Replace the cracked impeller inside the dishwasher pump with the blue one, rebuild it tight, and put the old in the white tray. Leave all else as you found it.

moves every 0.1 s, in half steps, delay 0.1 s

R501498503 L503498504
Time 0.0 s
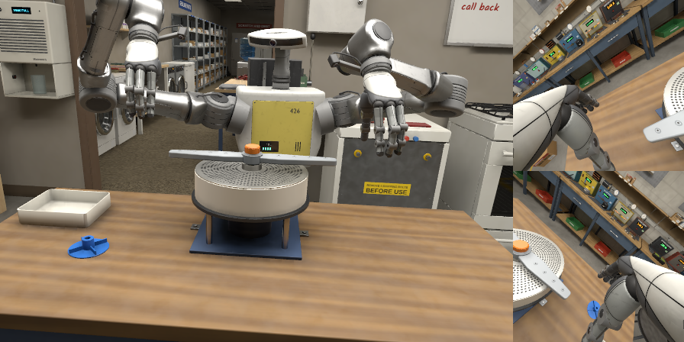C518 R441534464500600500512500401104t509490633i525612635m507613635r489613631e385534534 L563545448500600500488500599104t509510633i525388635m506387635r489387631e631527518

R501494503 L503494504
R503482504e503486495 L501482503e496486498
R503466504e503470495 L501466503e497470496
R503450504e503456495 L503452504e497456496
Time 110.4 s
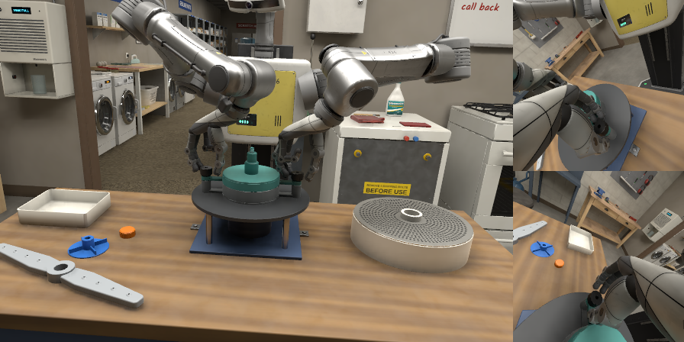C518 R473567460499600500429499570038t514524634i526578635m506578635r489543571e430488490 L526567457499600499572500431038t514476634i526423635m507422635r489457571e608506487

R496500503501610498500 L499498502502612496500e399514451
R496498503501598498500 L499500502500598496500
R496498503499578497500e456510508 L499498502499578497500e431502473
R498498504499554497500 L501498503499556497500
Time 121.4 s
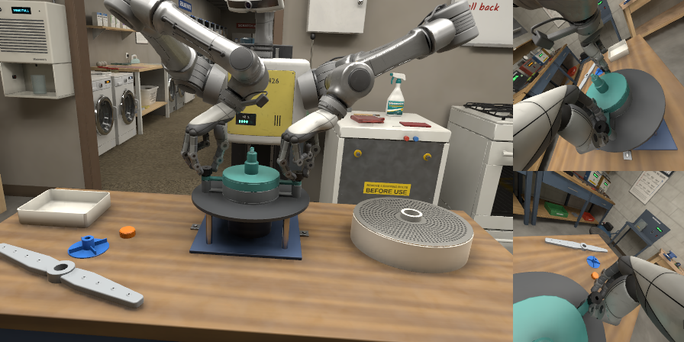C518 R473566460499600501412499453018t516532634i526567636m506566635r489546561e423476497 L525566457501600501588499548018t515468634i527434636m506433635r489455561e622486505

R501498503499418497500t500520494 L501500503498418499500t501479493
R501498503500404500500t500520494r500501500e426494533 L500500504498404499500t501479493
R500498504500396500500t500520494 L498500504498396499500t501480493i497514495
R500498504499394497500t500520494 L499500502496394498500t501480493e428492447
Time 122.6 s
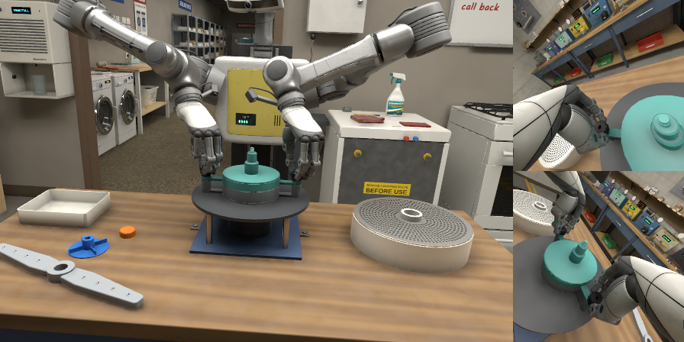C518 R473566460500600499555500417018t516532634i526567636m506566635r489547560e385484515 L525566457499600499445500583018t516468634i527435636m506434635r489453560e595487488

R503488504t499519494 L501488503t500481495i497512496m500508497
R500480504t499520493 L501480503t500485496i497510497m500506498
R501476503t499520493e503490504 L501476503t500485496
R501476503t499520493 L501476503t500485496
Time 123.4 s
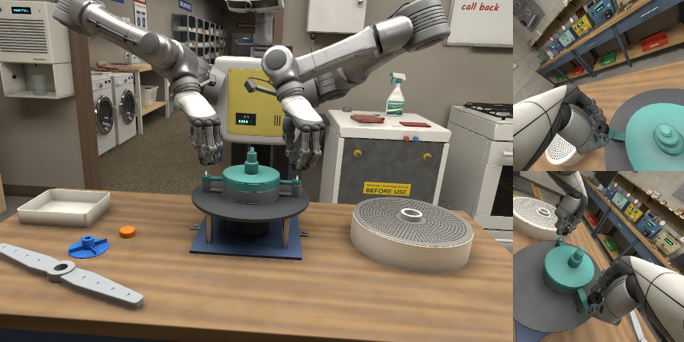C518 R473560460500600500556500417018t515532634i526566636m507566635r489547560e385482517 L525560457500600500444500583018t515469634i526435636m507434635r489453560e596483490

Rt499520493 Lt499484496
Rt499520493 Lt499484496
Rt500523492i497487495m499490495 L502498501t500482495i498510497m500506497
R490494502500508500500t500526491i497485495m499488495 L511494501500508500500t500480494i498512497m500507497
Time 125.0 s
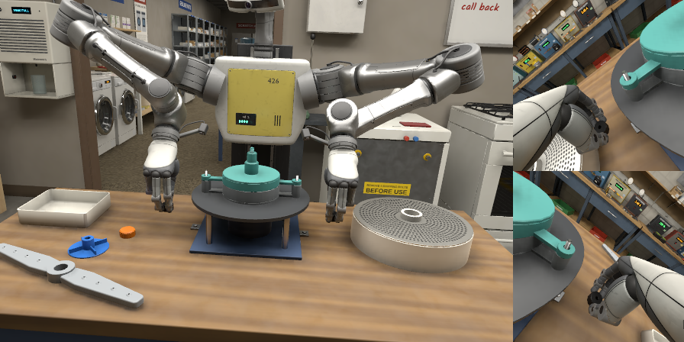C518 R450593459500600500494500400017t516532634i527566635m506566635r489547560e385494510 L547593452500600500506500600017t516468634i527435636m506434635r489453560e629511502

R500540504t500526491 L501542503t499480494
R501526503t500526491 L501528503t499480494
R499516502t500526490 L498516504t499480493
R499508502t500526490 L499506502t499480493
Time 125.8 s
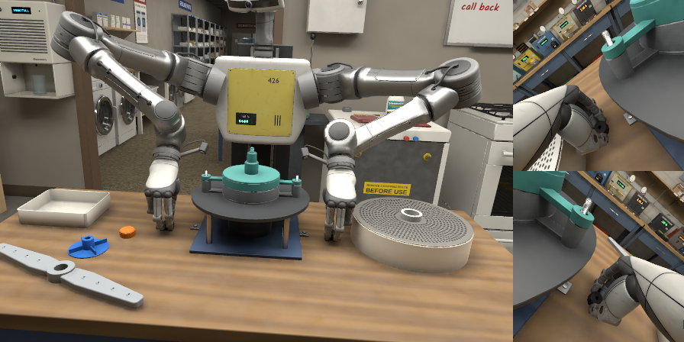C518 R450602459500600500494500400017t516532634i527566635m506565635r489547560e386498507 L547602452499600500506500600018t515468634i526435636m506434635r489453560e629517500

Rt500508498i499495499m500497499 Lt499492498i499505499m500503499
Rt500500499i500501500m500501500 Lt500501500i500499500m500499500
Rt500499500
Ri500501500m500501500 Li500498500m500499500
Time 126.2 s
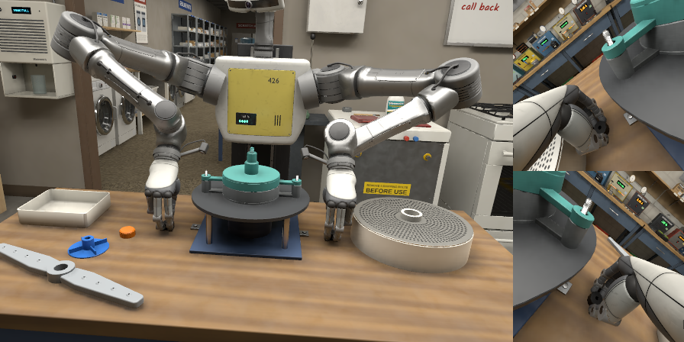C518 R450602459500600500494500400020t515530634i527567635m506567635r489547560e386499507 L547602453499600500506500600021t515471634i526434636m507433635r489453560e629517500

R499500502i500501500m500501500 Lt500500499m500499500
Rt500499500i500503500m500503500 Lt500502500i500496501m500497500
Rt499495500i500509500m500508500r500499503 Lt499506500i499491500m500492500r500501503
Rt498491500i500514500m500512500r500499505 Lt498509500i500484500m500490500r500501505
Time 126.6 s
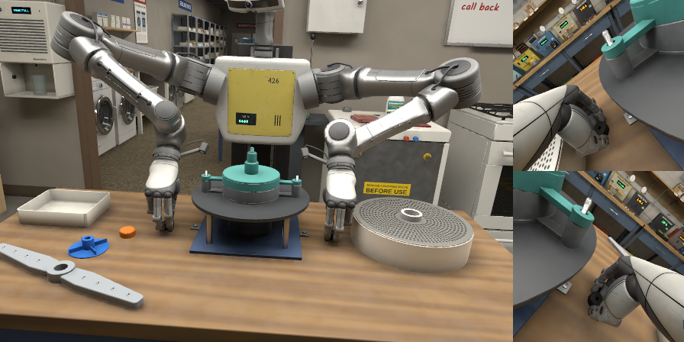C518 R450602459500600500494500400023t515529634i527568635m506569635r489547561e386499507 L547602453499600500506500600024t515472634i526433636m507431635r489453560e629517500

Rt498488500i499516500r500499506 Lt498510500i500479499m500489500r500501506
Rt498489500i498513500m500507500r500499506 Lt498512500i499479498m500488500r500501506
Rt499495500m501504500r500499505 Li499482498m500487500r501501505
Rt500502500r500498504 Lt499507500i500497500m500488500r501502504
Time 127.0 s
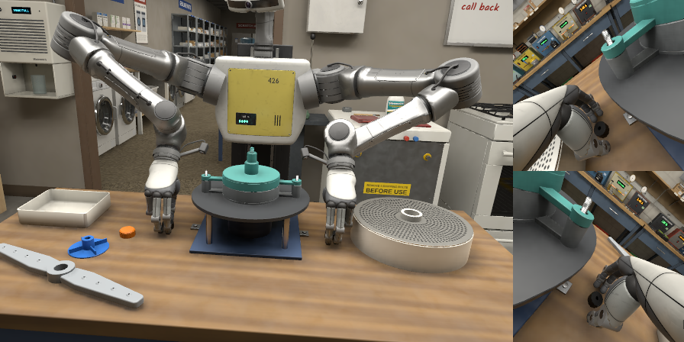C518 R450602459500600500494500400047t513518634i526584635m506579635r489545567e386499507 L547602453499600500506500600050t513482634i525413635m507420635r489455567e629517500

Rt501505500i500501500 Li501505502m500491500
Ri500499500 Lt500500499i501508502r500501502
Rt501508499i500498500m500498500 Lt501497500i500502501
Rt501518496i500491499m499492498r500500497 Lt500498500m500500501
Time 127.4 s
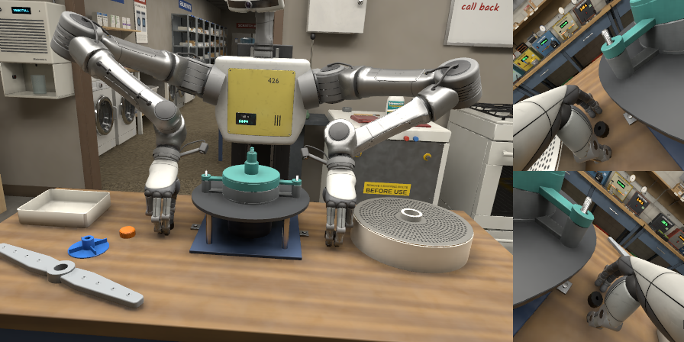C518 R450602459500600500494500400047t514520634i525586635m507581635r489543571e386499507 L547602452500600500506500600063t512488634i526411636m507407635r489457571e629517500

Rt502527493i500486498m499486496 Lt501487500i499506500m500506500r500500498
Rt502524493i500486498m499487496r500500497 Lt501477497i499511499m500512499r500500497
Rt497485503i501502501m500507502r500500503 Lt502471494i499515498m500516497r500500497
Rt496479504i501505502m501509503 Lt498509501i501498500m500500501r500500502
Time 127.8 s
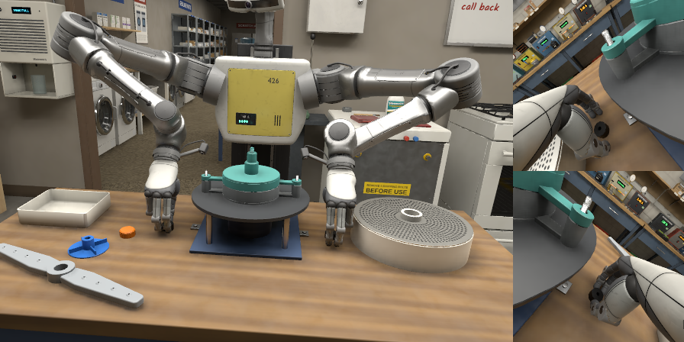C518 R450602459500600500494500400019t517539630i525576634m506572633r489543568e386499507 L547602452499600500506500600038t515471633i525418635m507416634r489457569e629517500

Rt496477504m501511503 Lt497519502i501491500m500495501
Rt499492501i500504501m500503501 Li501489501
Rt500501500 Lt498509500m500497500
Ri500502500 Li500500501
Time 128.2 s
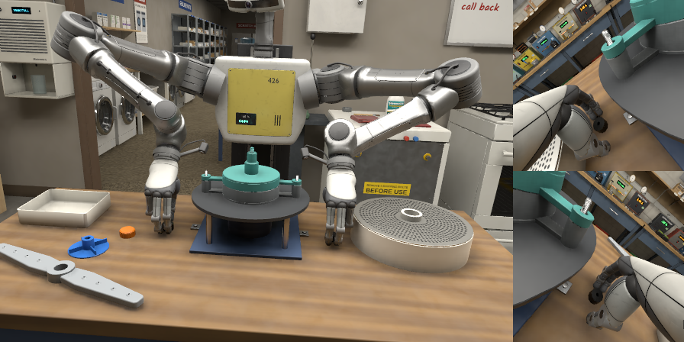C518 R450602459500600500494500400047t513517634i526580636m507581635r489544571e386498507 L547602453499600500506500600055t513484634i526412635m507414635r489457572e629517500

Lt500501500m500498501
hold
R499498502m500499500 L499498502t500499500m500500501
R499496502 L499496502i500500499m500501500
R499490502i500499500 L499488502e496486498
R501480503 L499478502
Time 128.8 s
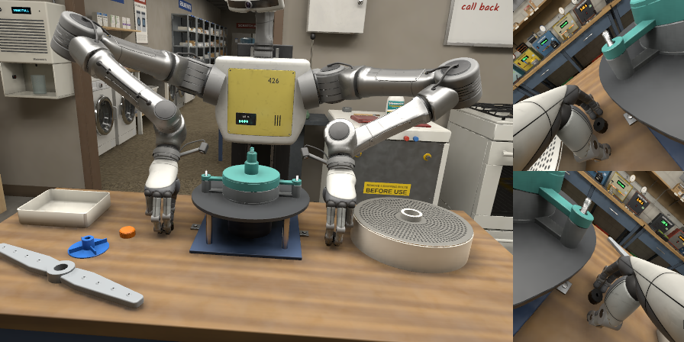C518 R450602459500600500494500400044t514521634i526582636m507580635r489544572e386498508 L547602452500600500506500600056t513485634i526413636m507413636r489457572e629517500

R498462504 L499456502
R493444501 L499436502
R478428500 L495420502
R459420498e468454558 L488412503e493440510
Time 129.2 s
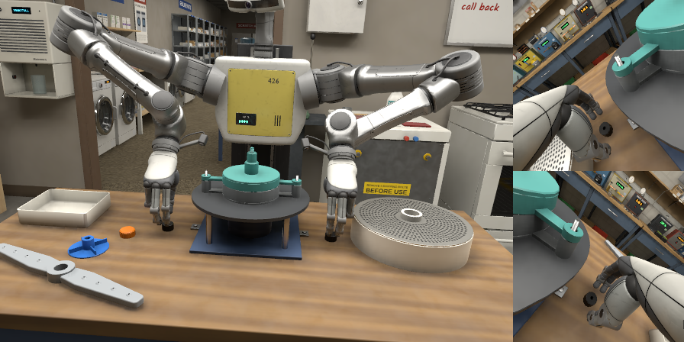C518 R449595459500600500494500400043t514521634i526581636m507580635r489544572e384494511 L547594452499600500506500600056t513485634i526413635m507413635r489457572e629511502

R439420497e458458573 L468408507501502498500e479436498
R427426496e453470579 L447408508501504498500e464438487
R419434494e450484580 L429414510501506498500e450444476
R415444492e454494576 L418420509500506500500e439446470
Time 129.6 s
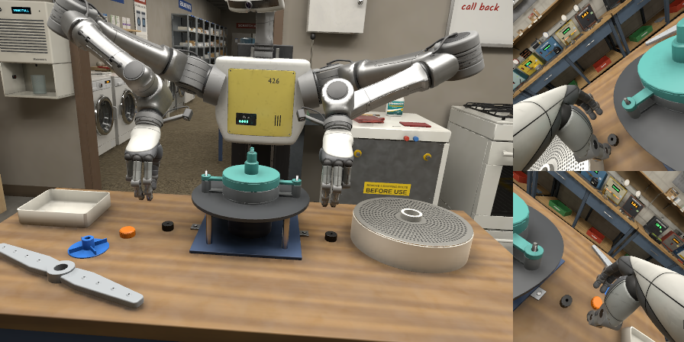C518 R436577458500600500494500400043t514521634i526581636m507580635r489544572e373485530 L539573453500600500508500600056t513485634i526413635m507413635r489457572e623496501

R423460494 L415426510500506500500e433450470
R436476495 L412428511500508500500e429450472
R454488498 L414428512500508500500e427450476
R472494498 L414428512500506500500
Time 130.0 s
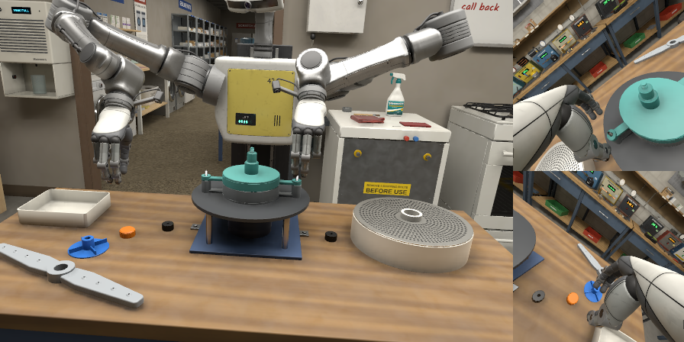C518 R421570456500600500494500400043t514521634i526581636m507580635r489544572e367486541 L521558455500600500513500599056t513485634i526413635m507413635r489457572e610485496

R488498501 L417436511500506500500
L421446511500506500500
L436472509499504502500
L454498509497504501500
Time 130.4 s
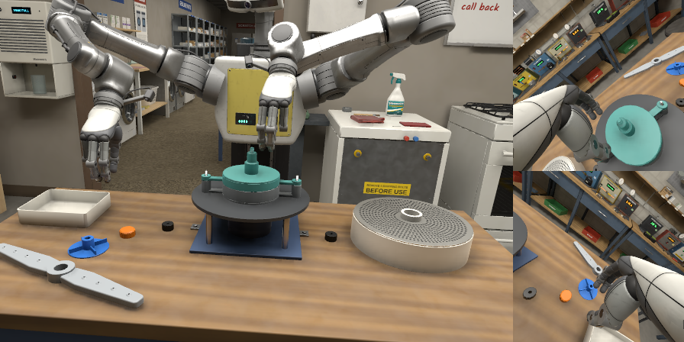C518 R418570456500600500494500400043t514521634i526581636m507580635r489544572e366486542 L504546457500600501517499599056t513485634i526413635m507413635r489457572e596478493

L475528506e471512482
L490542502
R504498502 L499538502
L503524504
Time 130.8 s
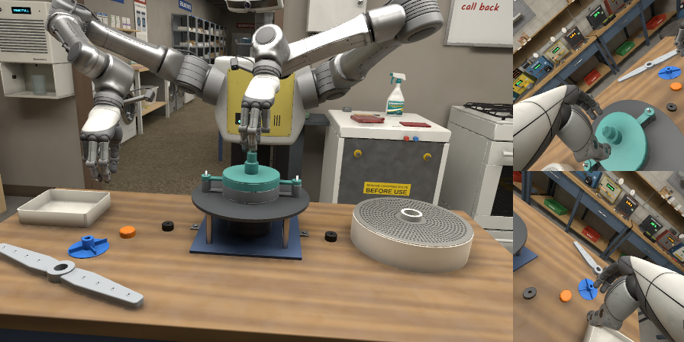C518 R418570456500600500494500400043t514521634i526581636m507580635r489544572e366486542 L499552458500600500518500598056t513485634i526413635m507413635r489457572e591481489

L503512504
L504504502
L502500501
hold
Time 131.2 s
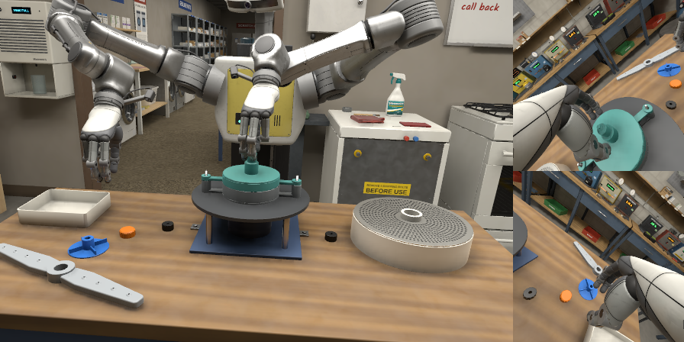C518 R418570456500600500494500400043t514521634i526581636m507580635r489544572e366486542 L499555458500600500518500598056t513485634i526413635m507413635r489457572e591482489

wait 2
L503498504
hold
R504496502
hold
R504498502
hold
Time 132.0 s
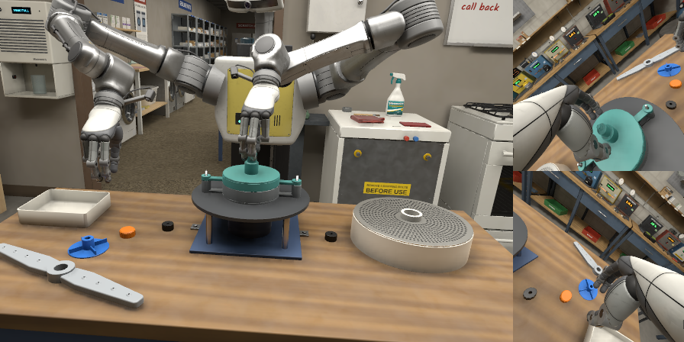C518 R418570456500600500494500400043t514521634i526581636m507580635r489544572e366486542 L499555458500600500518500598056t513485634i526413635m507413635r489457572e591482489

hold
L504508502t500499500i500501500m500502500
L503518504t501495500i500505500m500505500
L503526504m500505500
L501526503i500505500m500505500
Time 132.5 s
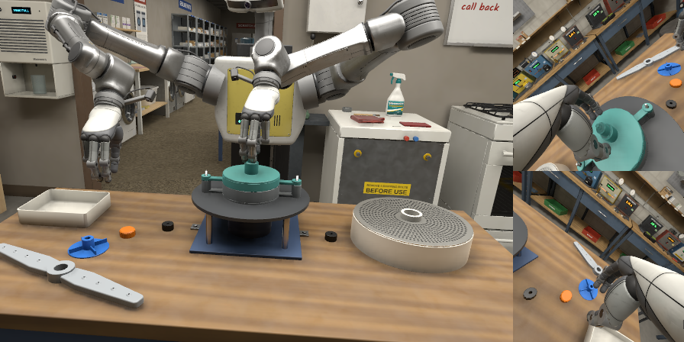C518 R418570456500600500494500400043t514521634i526581636m507580635r489544572e366486542 L499556458500600500518500598053t513484634i526414635m507415635r489457572e591483488

L502522501t501496500i500504500m500505500
L504516502i500504500m500505500
L504510502t501497500i500504500m500505500
Lt500497500i500504500m500505500
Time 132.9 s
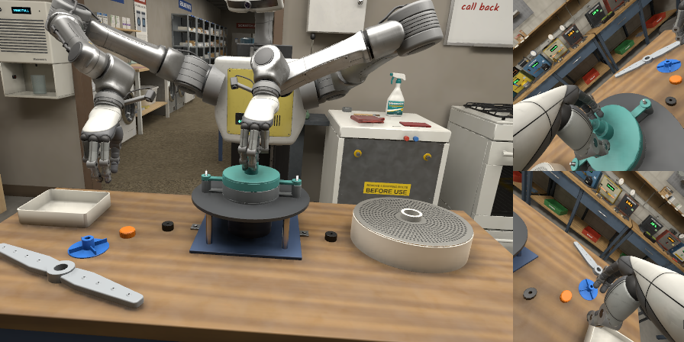C518 R418570456500600500494500400043t514521634i526581636m507580635r489544572e366486542 L499562458500600500518500598040t514478634i526421635m507423635r489457572e591487486

L501500503t501497501i500504501m500505500
Lt501497501i500504501m500505500
Lt501496500i500504500m500505500
Lt501494500i500507500m500505500
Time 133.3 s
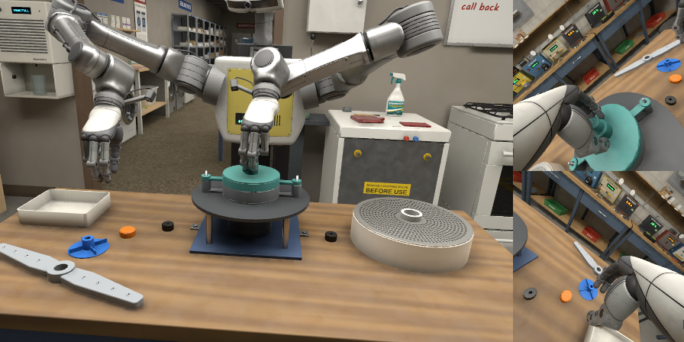C518 R418570456500600500494500400043t514521634i526581636m507580635r489544572e366486542 L499562458500600500518500598031t514475635i526426636m507429636r489457572e591487486

L504500502t501494500i500507500m500501500
Lt500499500i500506500
Lt501492498i499504498m500505498
Lt502479493i498510496m500512495r500500497
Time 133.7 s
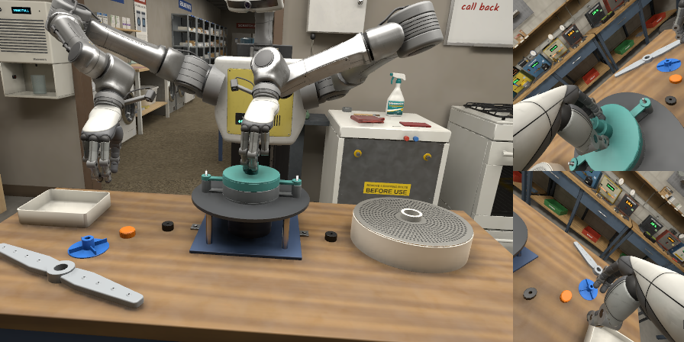C518 R418570456500600500494500400043t514521634i526581636m507580635r489544572e366486542 L499562458500600500518500598026t515473635i526431636m507430636r489457572e591487486

L501496503t504467488i497516494m499517493
L501492503t503467488r500500497
L501486503t503468488m499516493r500500497
L504484502t504465486i497518493m500517492r500500497
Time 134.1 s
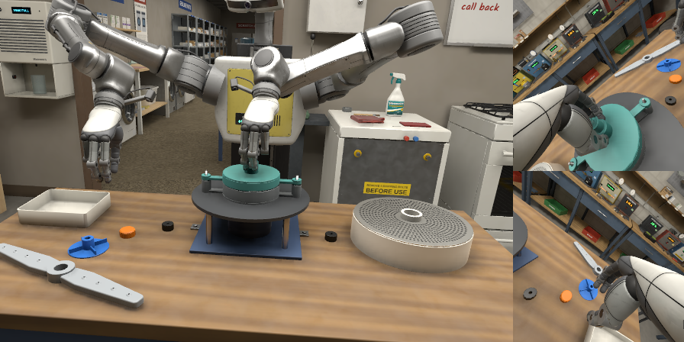C518 R418570456500600500494500400043t514521634i526581636m507580635r489544572e366486542 L499561458500600500518500598023t515471634i525431635m506432635r489456568e591487486

L504480502t504464486m500518492r500500497
L501478503t504465486r500500497e499484506
L501476503t504464486r500499497e498482508
L501476503t504464486r500499497
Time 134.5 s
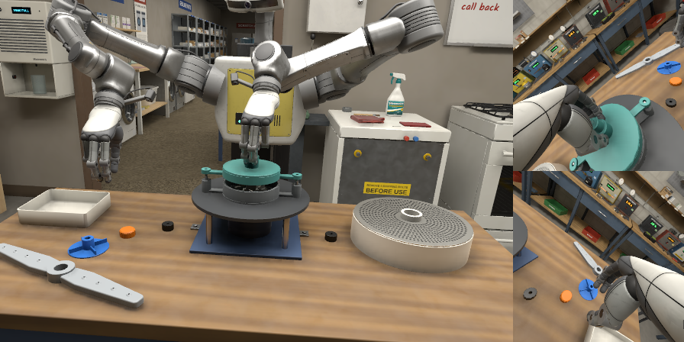C518 R418570456500600500494500400043t514521634i526581636m507580635r489544572e366486542 L499557458500600500518500598023t515471634i525431635m507432635r489456564e591483488

L501478503t504464486i498518494r500499497
L504478502t504464486r500499498
L504482502t504464486
L504488502t504464486r500498499
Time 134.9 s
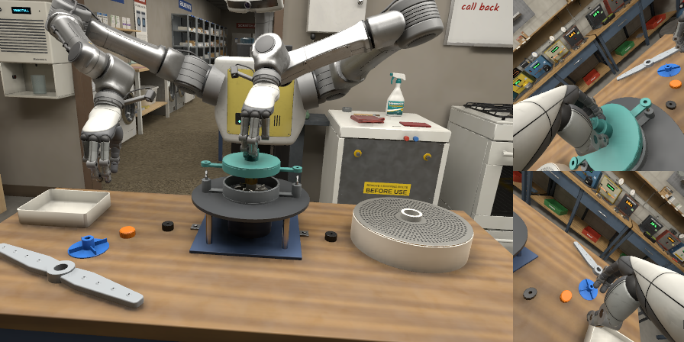C518 R418570456500600500494500400043t514521634i526581636m507580635r489544572e366486542 L499553458500600500518500598023t515471634i527432635m507432635r489455561e592481489

L501494503t504464486
Lt504464486
Lt504464486
L504498502t504464486
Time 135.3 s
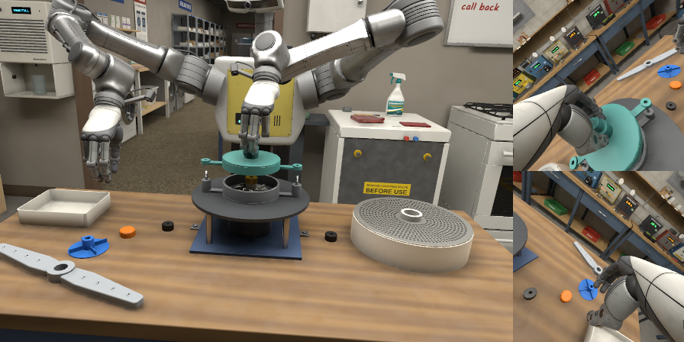C518 R418570456500600500494500400043t514521634i526581636m507580635r489544572e366486542 L499553458500600500518500598023t515471634i527432635m508432635r489453560e591481489

Lt504464486
Lt504464486
L504498502t504464486
Lt504464486
L504498502t504464486
Lt504464486
Lt504464486
Lt504464486
L507492499t504464486
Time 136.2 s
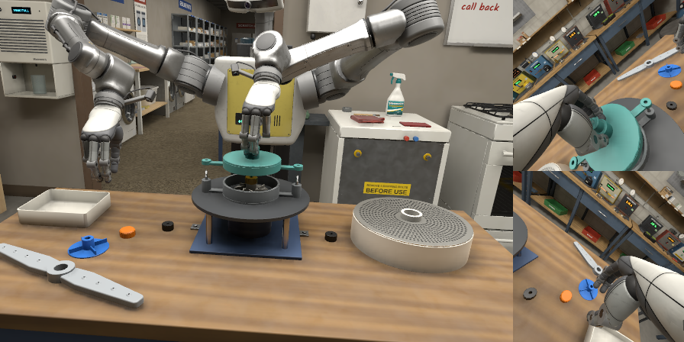C518 R418570456500600500494500400043t514521634i526581636m507580635r489544572e366486542 L499553458500600500518500598023t515471634i527432635m508432635r489453560e592481489

L516484490t504464485
L534482476t504464485
L553488459t504464486
L572494444t504464486e557514519
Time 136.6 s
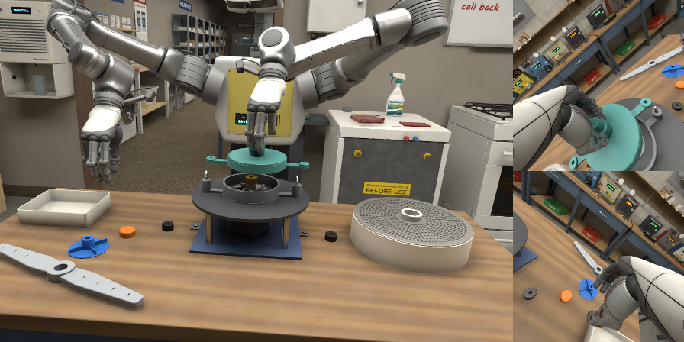C518 R418570456500600500494500400043t514521634i526581636m507580635r489544572e366486542 L505551453500600500518500598023t515470634i527431635m508431635r489453560e598482491

L584496432t504464486e560516523
L589498427500498500500t504464486e560520523
L591502426t504464486e555526520
L589514427t504464486e548526516
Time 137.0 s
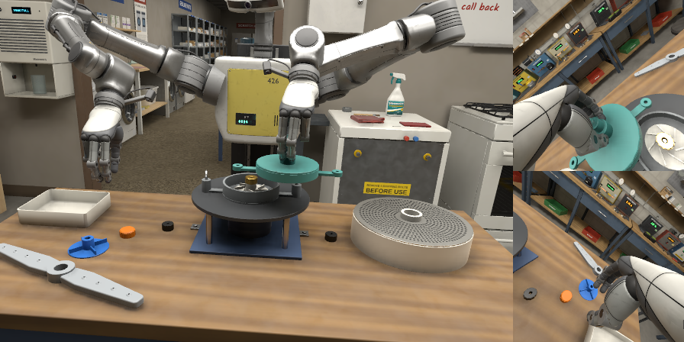C518 R419570456500600500494500400043t514521634i526581636m507580635r489544572e366486542 L520551440500600500518500598023t515470634i527431635m508431635r489453560e607484495

L584532432t504464486e539532510
L580548436t504464486e531540504
L576562439t504464486e527546500
L569570445t504464486e521550494
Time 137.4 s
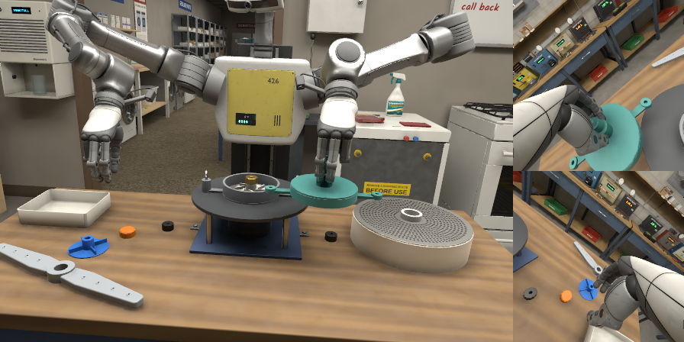C518 R419570456500600500494500400043t514521634i526581636m507580635r489544572e366486542 L539560424500600501518499598023t515470634i527431635m508431635r489453560e618492498

L565578449t504464486e516552490
L555584456499498502500t504464486e511554487
L543586465t504464486i496518493e503556484
L528584478t504464486e501554485
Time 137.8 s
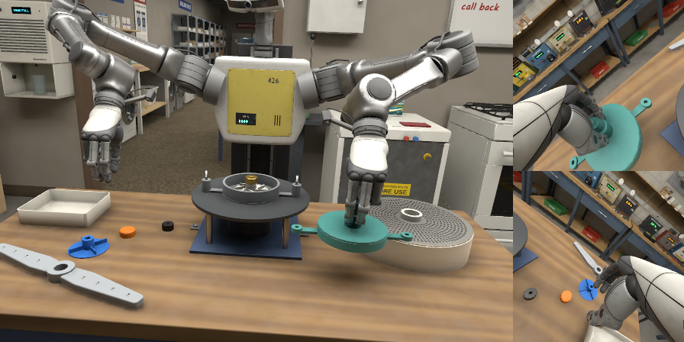C518 R419570456500600500494500400043t514521634i526581636m507580635r489544572e366486542 L551578414500600501517499599023t515470634i526431635m508431635r489453560e621503496

L513572491t505464486e496546485
L503558499t505464486
L499546502t505464486
L500534504t505464486
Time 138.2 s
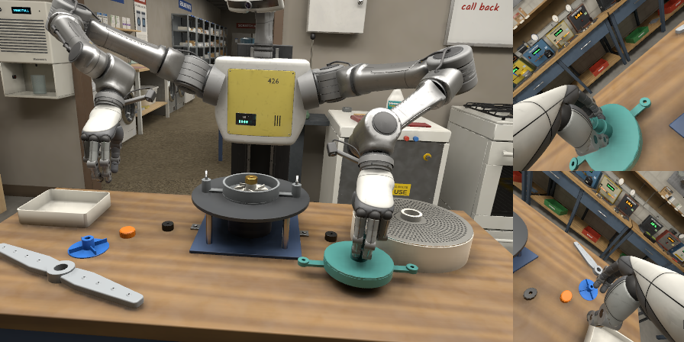C518 R419570456500600500494500400043t514521634i526581636m507580635r489544572e366486542 L553591412500600500517500599023t515471634i526431635m507431635r489453560e620511494

L500522504t505464486
L499508502t505464486
L499502502t505464486
Lt505464485
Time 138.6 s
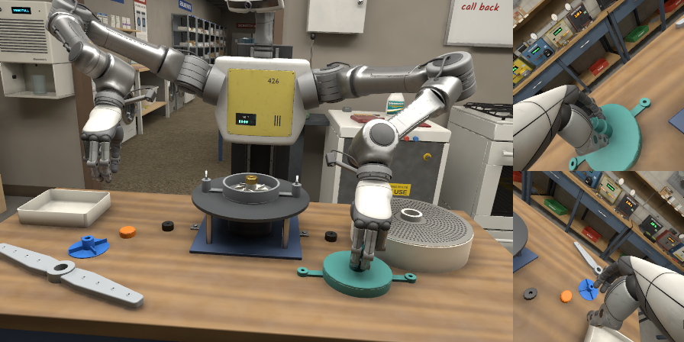C518 R419570456500600500494500400043t514521634i526581636m507580635r489544572e366486542 L552594412500600500517500599023t515471634i525431635m507431635r489453560e620513494

Lt504464485
Lt504464486
Lt504464486
R502496501t500499500i500501500m500502500 Lt503472490i498514495m499514494
R508486502500510500500t499496500i500504500m500505500 Lt501490498i499505499m499505499
R514474503500522500500m500504500 Lt500501500i500499500m500499500
R530458503500542500500 L501498503
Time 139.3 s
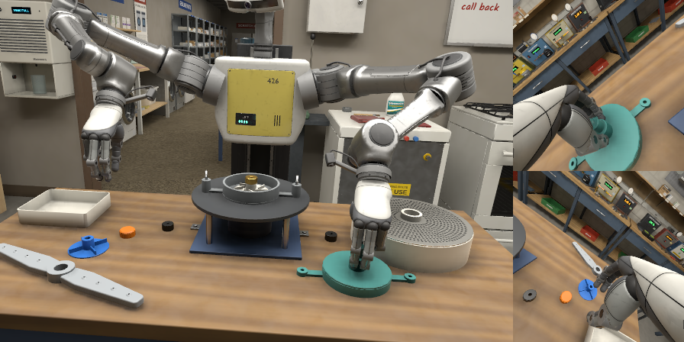C518 R420568456500600500487500401050t513518634i526584636m507584635r489544572e367485541 L552594412500600500517500599025t515472634i526431636m507431636r489453560e621513494

R542450505500562500500 L501494503i500499500
R552458503499580502500e578450418 L502488501t500500499i500499500m500499500
R556476503501588503500e600452399 L502478501t500502500i500497500m500497500
R558490504501592503500e611464394 L502460501t499505500i500494500m500492500r500501503
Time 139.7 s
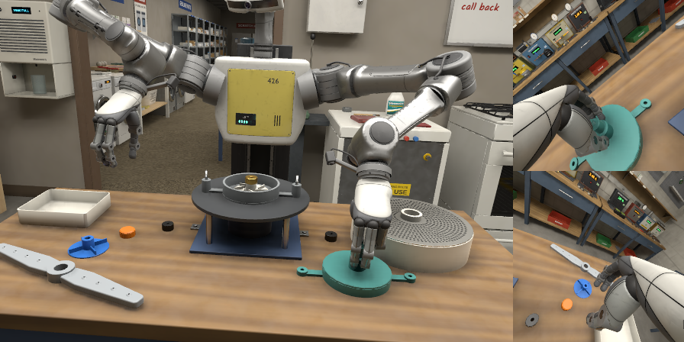C518 R429560456501600500439500421051t513517634i526584636m507584635r489544572e381476527 L552592412500600500517500599029t515474634i526428636m507429636r489453560e621512494

R558496504502594501500e614480398 L501442503t499507500i500491500m500490500r500501505
R558498504502594501500e610494407 L503426504t499508500i500490500m500490500r500501506
R557500506502594501500e605506416 L510420503t499505500r500501506
R557500506502594501500 L527428500500496500500r500501505
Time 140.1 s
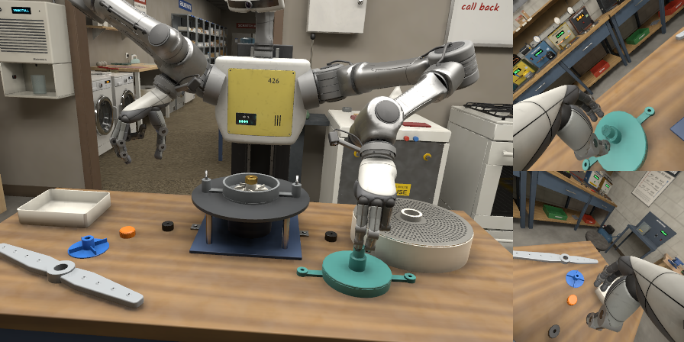C518 R441560456501600500403500475051t513517634i526584636m507584635r489544572e402473509 L553579412499600500517500599048t513482634i526418636m507417636r489455567e622504497

R558500504502592501500 L547442499500494500500r500502504
R558500504502592501500 L568462497501492498500
R556500503502592501500 L579480498501490498500t500499500
R556500505500594500500e553536459 L576492499500490500500r500500501e521496526
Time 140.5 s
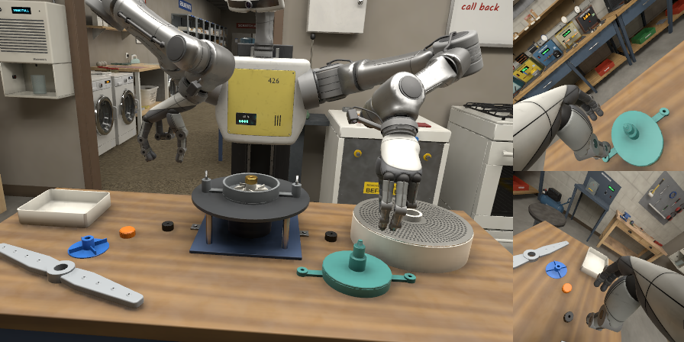C518 R451560457500600500405500532051t513517634i526584636m507584635r489544572e414477500 L564571412500600500512500599050t513483634i526417636m507416636r489456571e625500501

R556500505501594498500e543536467 L563496499500492500500
R554500504501592498500 L542496500500494500500
R552500503501592498500 L526498501
R552500503501592498500 L511498501499498497500
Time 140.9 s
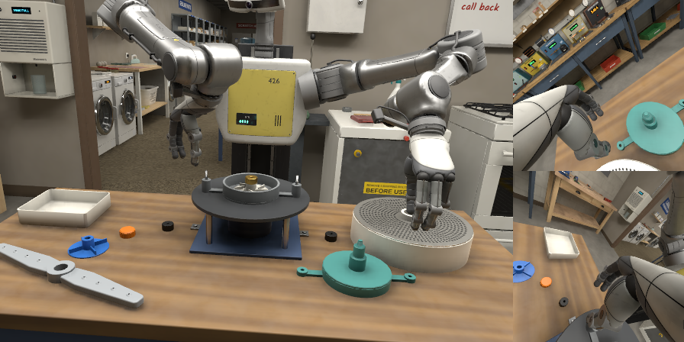C518 R464560457499600500452499588051t513517634i526584636m507584635r489544572e423485492 L576570411499600500507500600049t513482634i526417636m507416636r489456571e631499507

R554500504499592497500 L502498501
R554500504499594497500e488516497
R554500504499594497500 L498498504500500500500
R554498504499594497500
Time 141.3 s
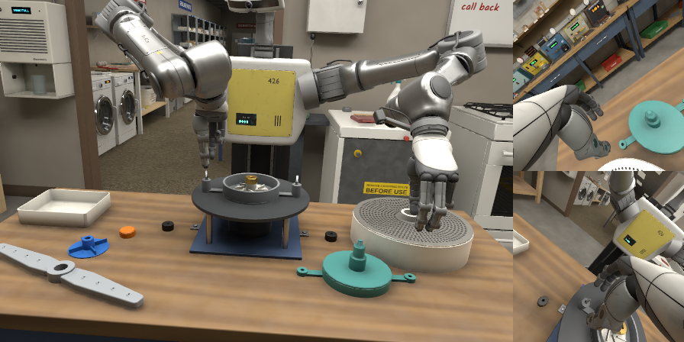C518 R476560458499600500516500599051t513517634i526584636m507584635r489544572e421488492 L577570411500600500506500600049t513482634i526417636m507416636r489456571e631499507

R554498504499594497500
R554498504499594497500
R552498503499594497500
R552498503499592497500e465476525
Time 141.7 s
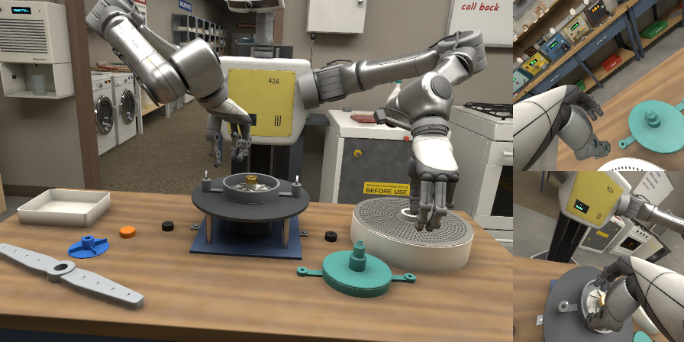C518 R488560458498600500573501568051t513517634i526584636m507584635r489544572e414486495 L577570411500600500506500600049t513482634i526417636m507416636r489456571e631499507

R551500505497590496500e476468526
R547502505497580496500
R536506504497566496500
R523512502497544496500
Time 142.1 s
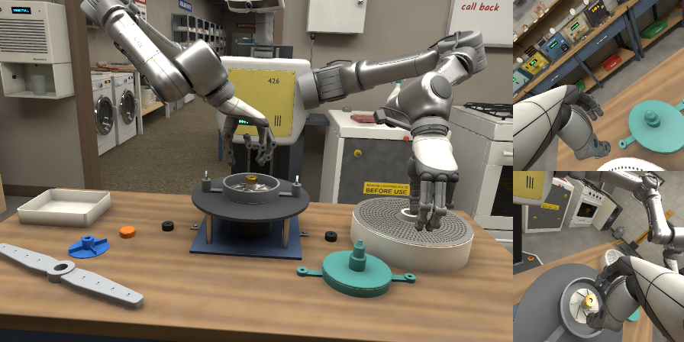C518 R497561458499600501598501518051t513517634i526584636m507584635r489544572e411479500 L577570411500600500506500600049t513482634i526417636m507416636r489456571e631499507

R513516502499528497500
R504512500498514499500
R502504501 L496498503
hold
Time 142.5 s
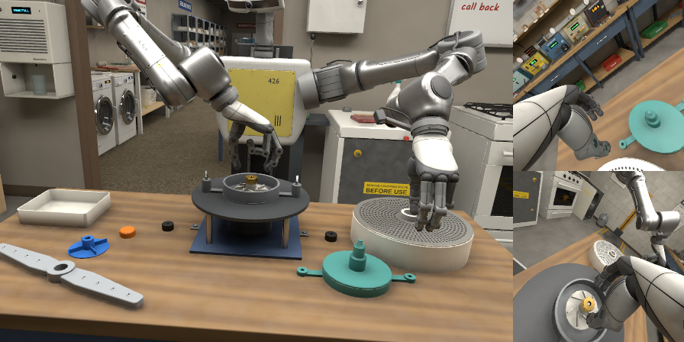C518 R499563458500600500600500505051t513517634i526584636m507584635r489544572e411478501 L577570411500600500506500600049t513482634i526417636m507416636r489456571e631499507

hold
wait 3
R496500503 L496496503
R494500504 L495496502
hold
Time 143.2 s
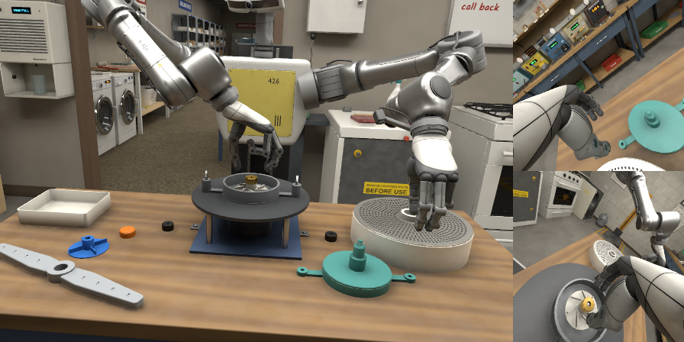C518 R499563458500600500600500505051t513517634i526584636m507584635r489544572e411478501 L577570411500600500506500600049t513482634i526417636m507416636r489456571e631499507

hold
hold
R498508504t500502500i500499500m500499500
R496516503t501506500i500495500m500495500
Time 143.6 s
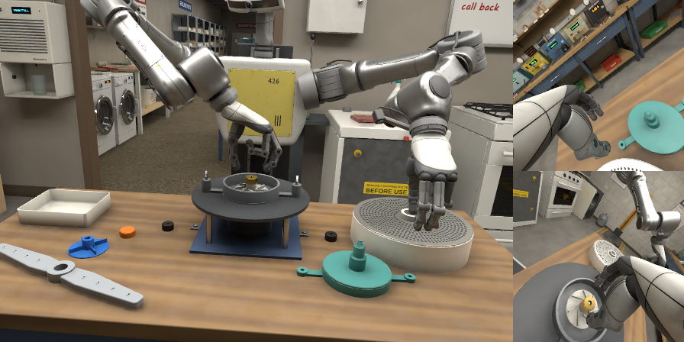C518 R499563458500600500600500505051t513517634i526584636m507584635r489544572e410478501 L576570411500600500506500600049t513482634i526417636m507416636r489456571e631499507

R496524503
R496526503t501505500i500495500m500495500
R496522503t501504500i500494500m500495500
R496514503t501504500m500495500
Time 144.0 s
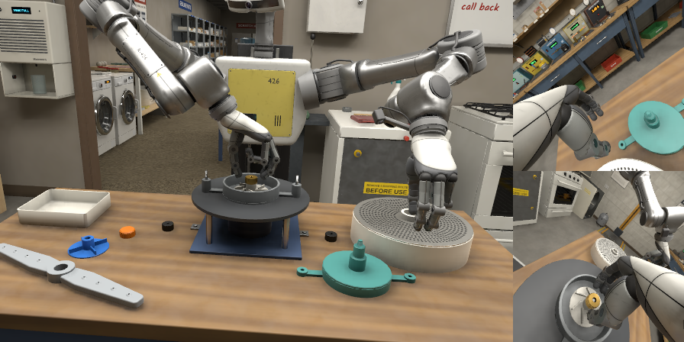C518 R499569458500600500600500505038t514524634i526578636m507578635r489544572e410481499 L576570411500600500506500600049t513482634i526417636m507416636r489456571e631499507

R498508504t501504500i500494500m500495500
R499504502t501504500i500494500m500495500
Rt501504500i500494500m500495500
Rt501504500i500494500m500495500
